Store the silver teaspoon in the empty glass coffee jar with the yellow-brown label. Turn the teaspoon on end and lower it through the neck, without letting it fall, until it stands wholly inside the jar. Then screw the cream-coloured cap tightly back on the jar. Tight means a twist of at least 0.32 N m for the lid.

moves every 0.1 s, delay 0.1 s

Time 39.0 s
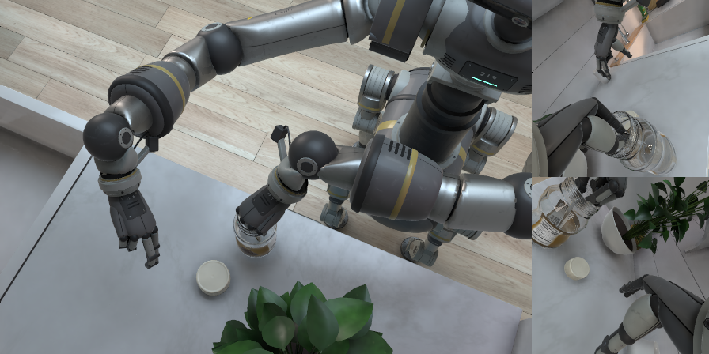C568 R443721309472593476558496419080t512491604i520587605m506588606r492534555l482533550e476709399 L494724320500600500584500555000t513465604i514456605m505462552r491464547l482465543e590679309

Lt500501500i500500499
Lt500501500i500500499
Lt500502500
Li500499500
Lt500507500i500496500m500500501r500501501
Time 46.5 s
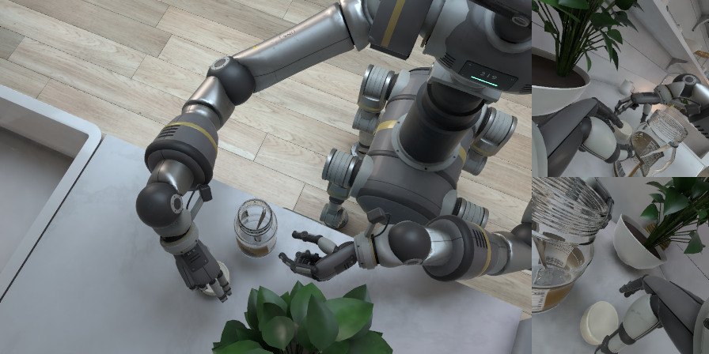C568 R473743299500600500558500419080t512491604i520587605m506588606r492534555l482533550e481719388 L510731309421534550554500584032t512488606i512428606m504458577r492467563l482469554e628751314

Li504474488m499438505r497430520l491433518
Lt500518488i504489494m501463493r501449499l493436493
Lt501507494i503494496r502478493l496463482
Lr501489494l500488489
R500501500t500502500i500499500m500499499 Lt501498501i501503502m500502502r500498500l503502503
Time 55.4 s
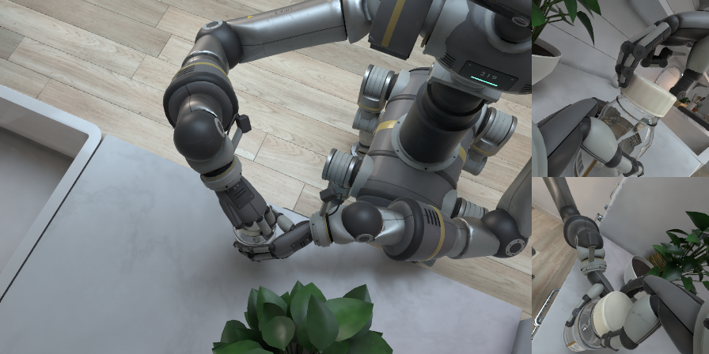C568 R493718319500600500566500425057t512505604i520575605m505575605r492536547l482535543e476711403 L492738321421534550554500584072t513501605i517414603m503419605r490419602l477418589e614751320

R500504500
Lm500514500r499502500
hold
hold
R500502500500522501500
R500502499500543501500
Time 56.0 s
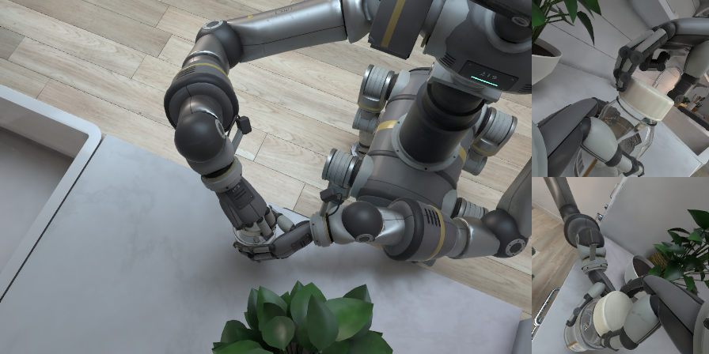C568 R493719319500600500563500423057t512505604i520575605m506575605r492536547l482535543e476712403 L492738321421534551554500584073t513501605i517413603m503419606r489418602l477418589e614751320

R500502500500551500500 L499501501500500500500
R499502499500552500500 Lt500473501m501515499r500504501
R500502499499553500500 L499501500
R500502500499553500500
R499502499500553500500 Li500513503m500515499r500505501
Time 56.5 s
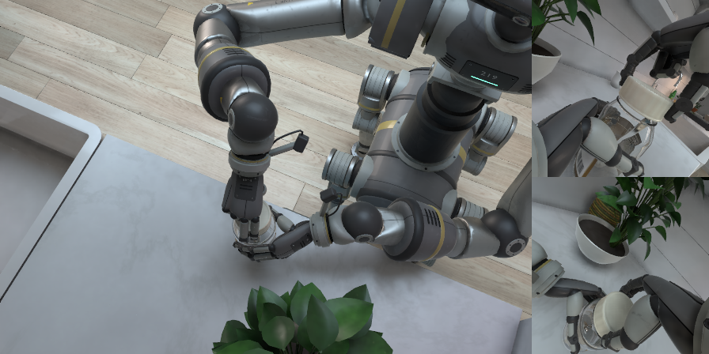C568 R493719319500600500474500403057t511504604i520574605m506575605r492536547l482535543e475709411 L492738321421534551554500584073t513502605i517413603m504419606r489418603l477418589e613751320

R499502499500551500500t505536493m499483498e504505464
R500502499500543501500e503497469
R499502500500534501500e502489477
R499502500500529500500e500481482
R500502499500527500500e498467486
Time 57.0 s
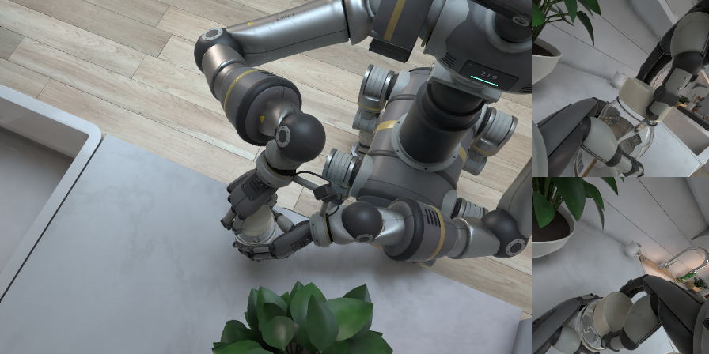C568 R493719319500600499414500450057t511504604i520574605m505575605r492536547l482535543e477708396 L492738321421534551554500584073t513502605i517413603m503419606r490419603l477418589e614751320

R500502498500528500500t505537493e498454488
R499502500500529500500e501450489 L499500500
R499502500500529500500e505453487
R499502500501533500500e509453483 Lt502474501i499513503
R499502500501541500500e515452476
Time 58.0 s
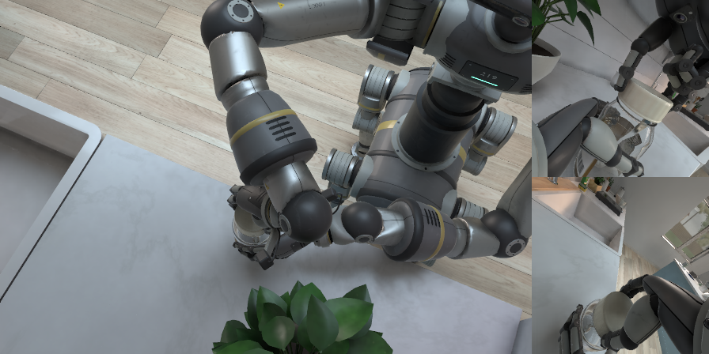C568 R492719319500600499430500571057t512504604i520574605m505575605r492536547l482535543e485666377 L492738321421534551554500584073t513502605i517413603m503419606r490419603l477418589e614751320

R500501500500501500500
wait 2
Rt502521498i499490500m500491499
Rt500502500i500499500m500499500
Rt500499500i500501500m500501500
hold
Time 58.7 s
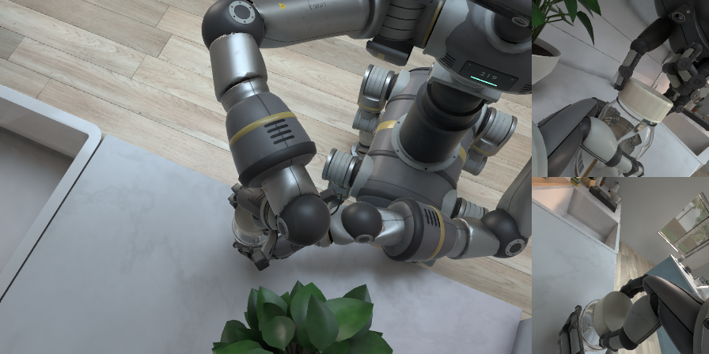C568 R493719319500600499431500573059t513503604i520575605m505575605r492536547l482535543e486666376 L492738321421534551554500584073t513502605i517413603m503419606r490419603l477418589e614751320

R500501499t499500500m500501500
Rt500499500i500501500
Rt500496500i500504500m500504500
Rt500493500i500508500m500508500r500500503l500500502
Rm500508500r500499503l500499503
Rt500498500i500503500m500504500r500498506l500498505
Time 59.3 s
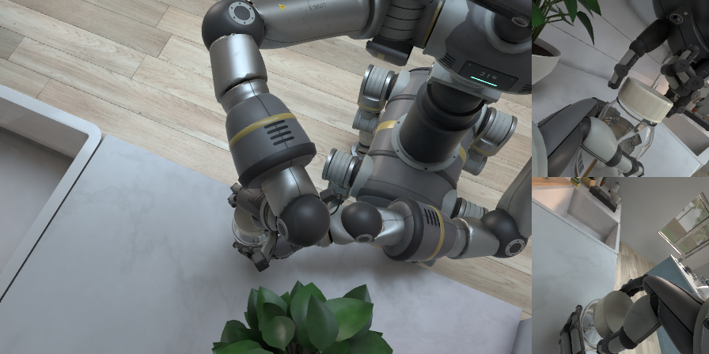C568 R493720319500600500431500573074t513496604i520583605m505583606r492536549l482535544e486666376 L492738321421534551554500584073t513502605i517413603m503419606r490419603l477418589e613751320

Rt500501500i500499500m501500500
Ri500498500m501498499r500500503l500500502
Rm500498500r500500502l501500501
Rr500500502l501500501
Rm500499500l500500501 Lt501474501i501512503m500515500
Rl500500501
hold
R500501500
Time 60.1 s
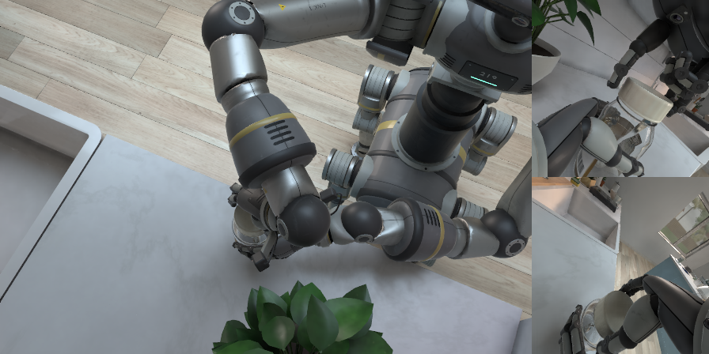C568 R493720319500600500431500573073t513496604i520582605m505582605r492534555l482533550e486666376 L492738321421534550554500584073t513502605i517413603m503420607r490419603l477418589e613751320

hold
hold
hold
R500500500500478500500e503482509
R500500500500457500500e501476520
R500499501500449500500
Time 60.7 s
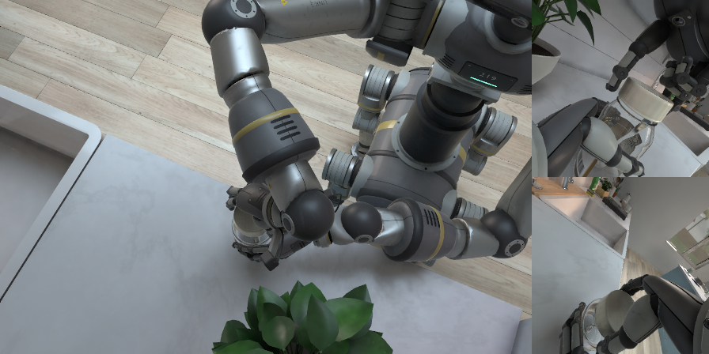C568 R492720318500600499417500556073t513496604i520582605m505582605r492534555l482533550e486663377 L492738321421534551554500584073t513502605i517413603m503420607r490419603l477418589e613751320

R499501501500448500500
R499501500500448500500
R501500500500449500500
R501500501500449499500
R500500501500448499500
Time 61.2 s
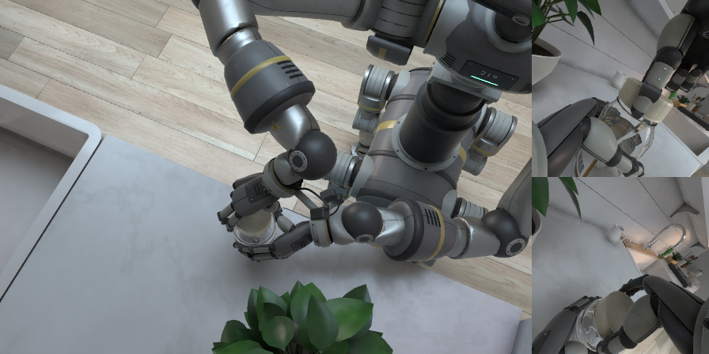C568 R493720319500600500407500463073t513496604i520582605m505582605r492534555l482533550e480664396 L492738321421534551554500584073t513502605i517413603m503420607r490419603l477418589e614751320

R499500500500448500500
R500500500500449500500
R500500500500451500500
R499500501499454500500
R499500500500456499500
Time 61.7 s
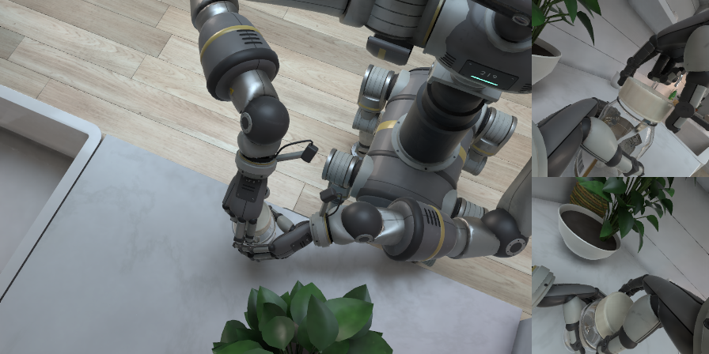C568 R493720319499600500475500403073t513496604i520582605m505582605r492534555l482533550e475677417 L492738321421534551554500584073t513502605i517413603m503420607r490419603l477418589e614751320

R499500500500456499500
R499500500500455500500
R499500500500454500500
R500500500499458500500
R500500500499474500500
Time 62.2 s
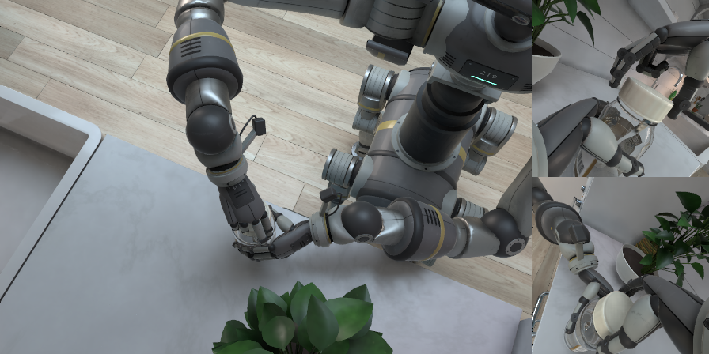C568 R492719319500600500554500416073t513496604i520582605m505582605r492534555l482533550e475680416 L492738321421534550554500584073t513502605i517413603m503420607r490419603l477418589e614751320

hold
R500500500
R500500500500500500500
hold
R500500500t500504500i500497500m500498500
Rt500507500i500494500m500495500
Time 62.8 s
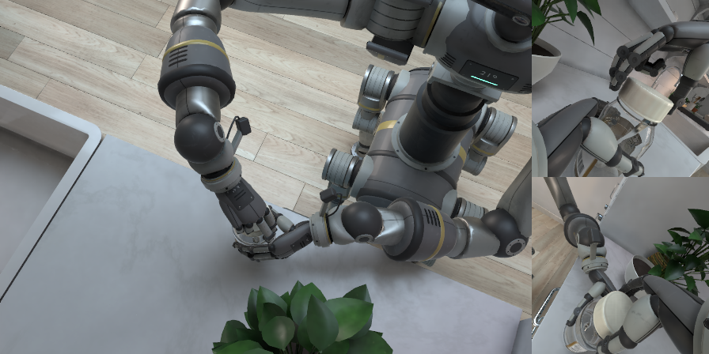C568 R492719319500600499566500425073t513496604i520582605m505582605r492534555l482533550e474681413 L492738321421534551554500584073t513502605i517413603m503420607r490419603l477418589e614751320

Ri500494500m500495500
Rt500506500i500494500m500495500
Rt500501500i500494500m500495500
Ri500499500m500495500
Rt500510501i500496501m500497500
Rt501525498i499489500m500492499r500500498l500500498
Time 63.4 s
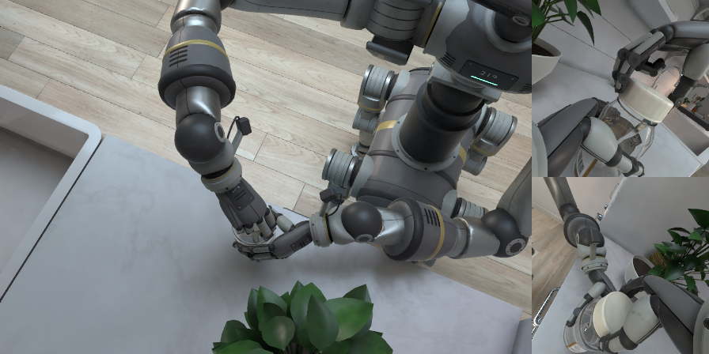C568 R492719319500600499566500425061t513501604i520575605m505575605r492534555l482533550e475681413 L492738321421534551554500584073t513502605i517413603m503420607r490419603l477418589e614751320

Rt502537494i499482499m500485498
Rt502538492i498481498m500483497r500500497l501500498
Ri498480498m500482497l501501498
Rr500500498
Rr500500498l500500498 Lt499474501i499511503r500506501
Rr500500498l500500498
hold
R500500500500504500500r500500498l500500498 Lr500504501
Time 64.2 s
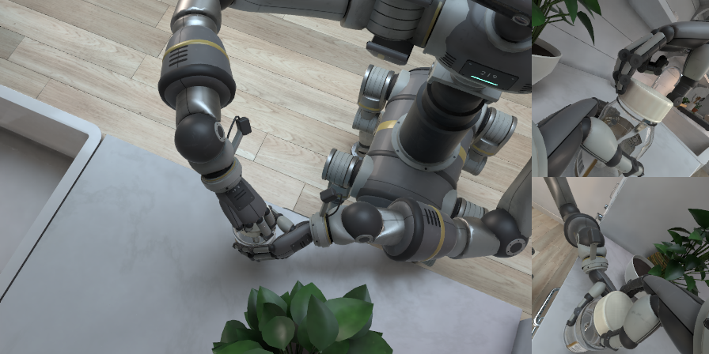C568 R492719319500600500566500425057t513505605i520574605m505575605r492534550l482534545e475681413 L492738321421534551554500584073t513502605i517412603m503420607r490419603l477418589e614751320

R500501500500520500500
R500501500500537500500
R500501500500543500500t503537492r500501498l500501499
R500501499500544500500
R500501499500544500500
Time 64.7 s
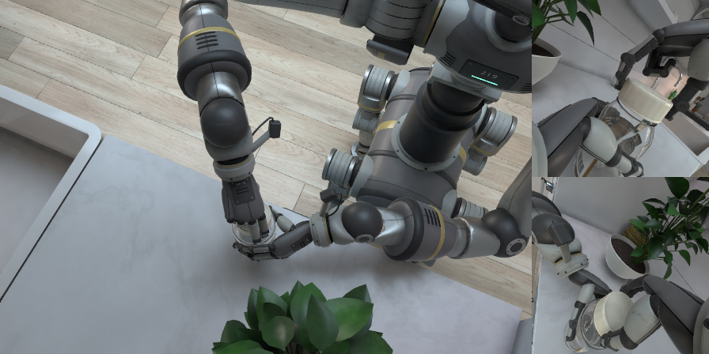C568 R493720319499600500520500402057t512504604i521574605m506575605r492534548l482534543e475681418 L492738321421534551554500584073t512502605i516412603m503420607r490419604l477418589e614750320

R499501500500545500500
R499501499500547500500t504537492m499482497r499501500l500501500e500489486
R500501499500548500500
R500501499500548500500
R499501499500548500500e505481464
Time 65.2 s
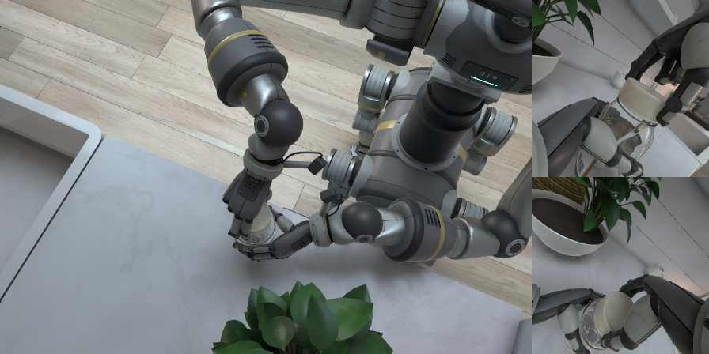C568 R493720319500600500439500421057t510505604i521574605m506575605r491535547l482535543e475677413 L492738321421534551554500584073t512502605i517412604m503420607r490419604l477418589e613751320

R499501500500548500500t510537492r500501499 Lt502474501r499503501
R499500500500548500500
R499500500500535500500t518537492m498480496
R500500500500516500500t521537492m497480496
R500500501t525537492i495482498m496479496 Lt505474501m500516498r500503500
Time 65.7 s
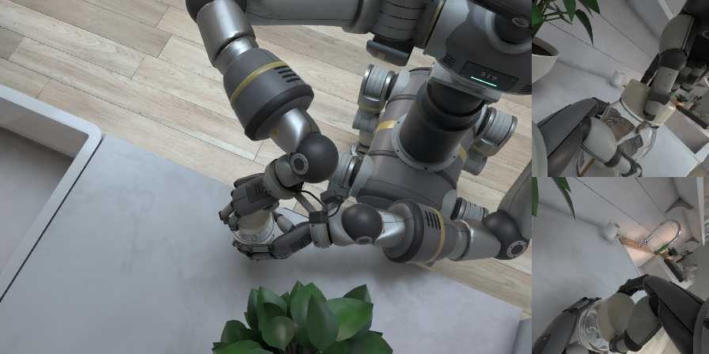C568 R493720319499600499402499480055t500506603i523572605m508576605r491536547l482535543e478670395 L492738321422534552556500583072t510502605i517414604m504419607r489419604l477418589e614750319

Rt527537492i494482498 L500501500
Lt505476502i499509502m499514499r500502500
Lt502489502i500504501m499506500r500501500l500499500
Lt499500500i500499500m499500500r500499500
Rt517538491i496480498m498480497 Lt500501500m501499500
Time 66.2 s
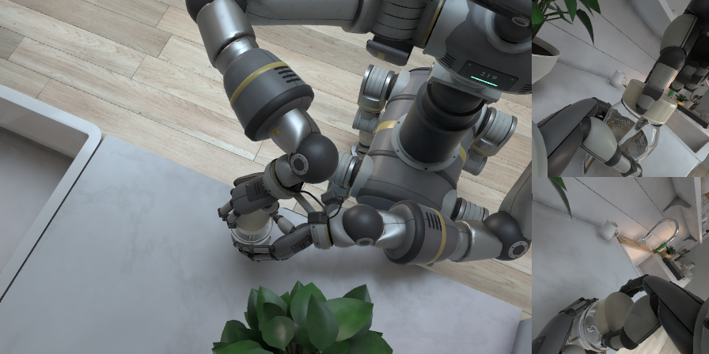C568 R492720319499600499402499481057t513505604i520574605m505576605r491536547l482535543e478670395 L492738321422534552555500583072t510502605i517415605m503420608r489419604l477418589e614750318

Lt501501500i500498500m501499500r500498500
Rt501537492m501485498 Lm501498500r500498500l500499499
Rt496536492 Lt502499501i500500501m500497500r500497500l500498499
Rt494535493i500479498 Lt502503499i500497499m500493498r500493498l500495498
Lt504508497i500495497m499488495r500491496l500490494
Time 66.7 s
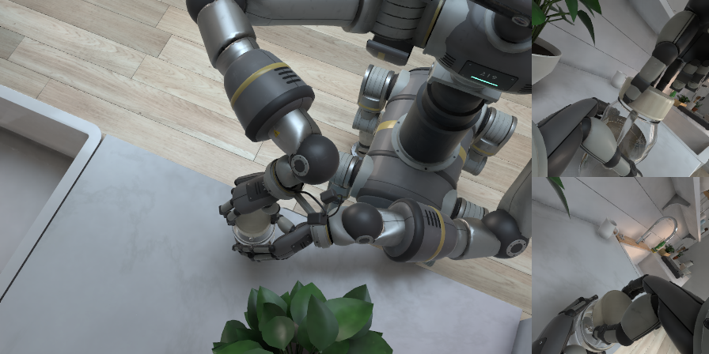C568 R492720319499600500401499483055t525506604i517575605m502573605r491536547l482535543e478670394 L492738321421534551554500584080t508509603i517407603m504416607r489415604l477416588e614751319

Rt494535492i501479498m502485497 Lt505511494i500491494m499487493r500489494
Rt493536492 Lt504511493i500491493m499489494
R501501499500500500500 Lt502509494i501491493m500495497r500492496l500496497
R500501499t494536492m502483497 Lt501503498i501499498r500496498l500496497
Lt500498501i500504502
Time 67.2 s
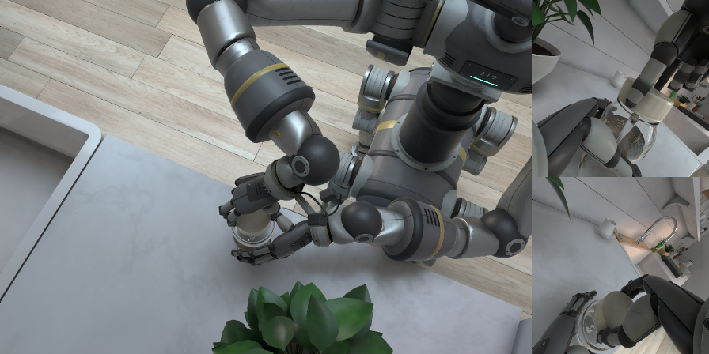C568 R493720319499600500401499483056t518505605i518575605m503575605r491536547l482535543e479670394 L492738321421534551554500584080t513524596i518397596m503401600r489401597l477406581e613751320

Lt501497502
Lt500497502
Li500501501
hold
Lt499500500
Rt499536492i500480498
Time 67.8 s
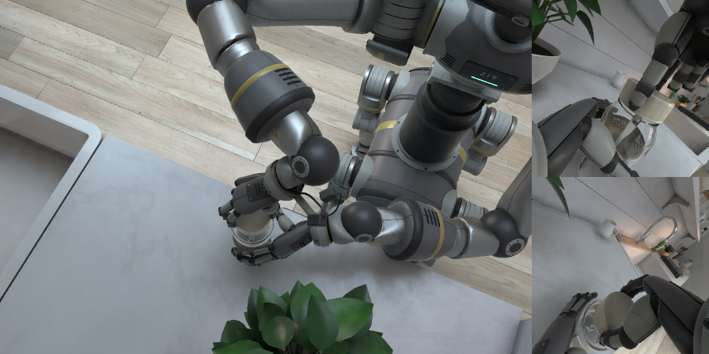C568 R492720319499600500401499483057t514505605i519575605m504575605r491536547l482535543e479670394 L492738321421534551554500584080t513520598i518402599m503401600r489401597l477404579e613751320

hold
hold
hold
hold
L513495491
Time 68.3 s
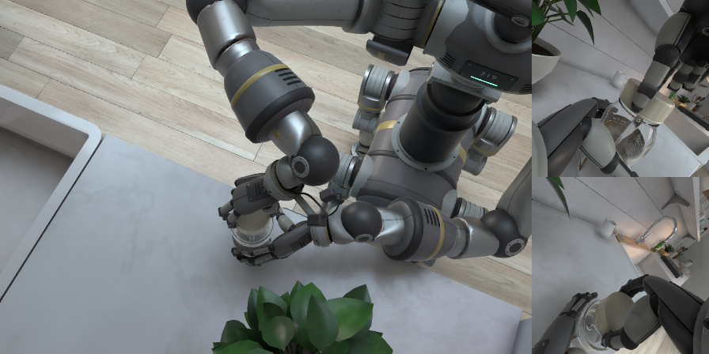C568 R492720319499600500401499483057t511505604i520574605m505576605r491536547l482535543e479670394 L492738321421534551554500584080t513520598i518402599m503401600r489401597l477404579e613751320

L525489483
L530486479
R500499499t503536492 L529487481
R498493499e501494502 L524490484
R494486496500498499500 L519492487
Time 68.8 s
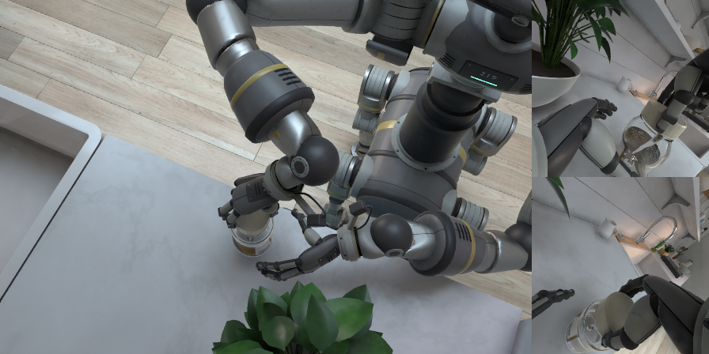C568 R492720319499600500401499483057t511505604i521574605m505576605r491536547l482535543e479670394 L504733312421534550554500584080t513520598i518402599m503401600r489401597l477404579e624749313

R481486490500495500500 L512494492
R469492485500492500500t504536492i497480498 L505497497
R461497481500490500500 L501500499
R460499479499490500500
R461499477499490500500e500503497
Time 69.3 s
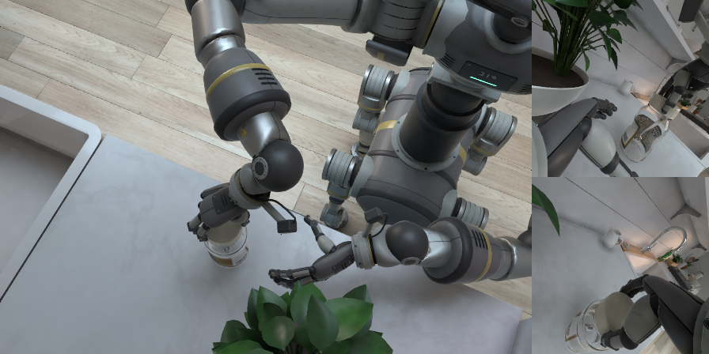C568 R478715311500600500404500471057t512505604i519574605m505576605r491536547l482535543e478670396 L509730309421534551554500584080t513520598i518402599m503401600r489401597l477404579e629747309

R463499475499490500500e502500491
R466499472499491500500
R469500469500492500500
R472499466500493501500
R475499464499494501500
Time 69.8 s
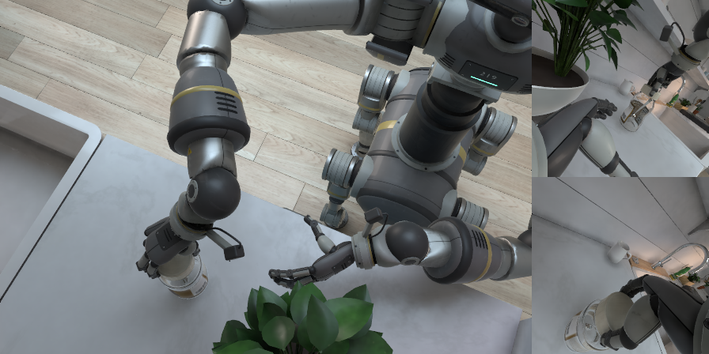C568 R459716297501600500410501455057t513505604i519574605m504575605r491536547l482535543e479672389 L509731309421534551554500584080t513520598i518402599m503401600r489401597l477404579e629747310

R477499461499495500500e514504462
R478499460499496500500e519504457
R480500460500496501500e524508454
R483501465499496501500e525512454
R490507478499497500500e518512470
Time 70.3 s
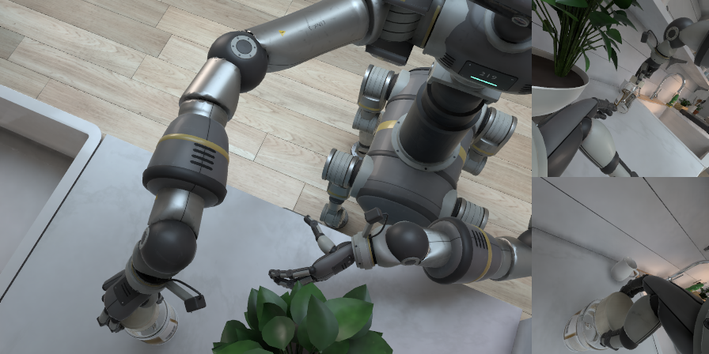C568 R446716277500600500415500448057t513505604i519574605m504575605r491536547l482535543e488675368 L509730309421534551554500584080t513520598i518402599m503401600r489401597l477404579e629747310

R496511491e507508488
R499508498
R501504500
hold
R499503500
